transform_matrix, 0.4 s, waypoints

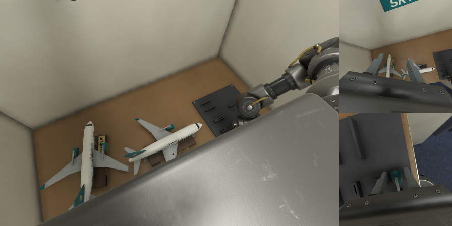R 215 -471 32, 1 -34 -94, -100 -3 0, 44. L 485 17 638, 50 5 -87, -37 -89 -26, 62. Base. Head -26 61. Camera 110 -29 765, 44 -21 -87, -44 -90 0
right matrix: 0.033 -0.999 0.011 0.215 -0.938 -0.035 -0.345 -0.471 0.345 0.001 -0.939 0.032; gripper: 0.044
left matrix: 0.787 -0.366 0.497 0.485 -0.447 -0.893 0.050 0.017 0.426 -0.262 -0.866 0.638; gripper: 0.062
base: 0.000 0.000 0.000
head: -0.450 1.059

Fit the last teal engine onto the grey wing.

right matrix: 0.031 -0.999 0.015 0.214 -0.938 -0.034 -0.344 -0.471 0.344 -0.004 -0.939 0.025; gripper: 0.018
left matrix: 0.786 -0.371 0.495 0.485 -0.448 -0.893 0.043 0.017 0.426 -0.255 -0.868 0.638
base: 0.000 0.000 0.001
